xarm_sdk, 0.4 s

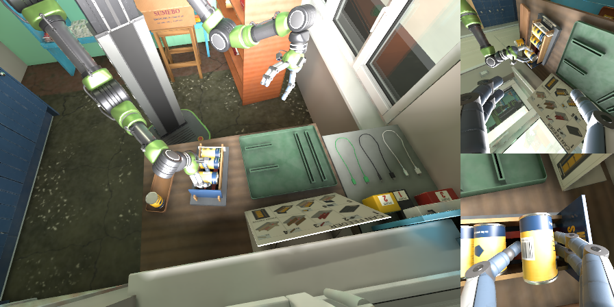R 717 -73 917, 40 23 -89, 76 -63 18, 46, tips 0 -31 145, 12 32 147, -12 32 147. L 674 311 1140, 19 -80 -56, 34 59 -73, 109, tips 0 64 146, 12 -62 147, -12 -62 147. Base. Camera 1033 -147 1734, -37 24 -90, 60 80 -4
right.set_servo_cartesian([717.4, -73.5, 917.4, 168.8, -24.9, 55.0])
right.set_gripper_position(312)
right.move_thumb(0.0, -31.3, 144.7)
right.move_index(11.5, 32.4, 146.6)
right.move_middle(-11.5, 32.0, 146.8)
left.set_servo_cartesian([673.8, 311.2, 1139.7, -127.7, 22.6, 176.8])
left.set_gripper_position(733)
left.move_thumb(0.0, 63.7, 145.9)
left.move_index(11.5, -62.2, 147.2)
left.move_middle(-11.5, -62.1, 147.1)
base.move(0.0, 0.0, 0.0)

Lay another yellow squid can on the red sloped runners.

right.set_servo_cartesian([716.5, -73.8, 891.9, 168.7, -25.4, 55.1])
right.set_gripper_position(214)
right.move_thumb(0.0, -9.5, 138.6)
right.move_index(11.5, 13.5, 142.4)
right.move_middle(-11.5, 14.1, 142.9)
left.set_servo_cartesian([673.8, 311.2, 1139.6, -127.6, 22.6, 176.8])
left.set_gripper_position(736)
left.move_thumb(0.0, 64.0, 145.8)
left.move_index(11.5, -62.5, 147.1)
left.move_middle(-11.5, -62.4, 147.1)
base.move(0.0, 0.1, 0.0)
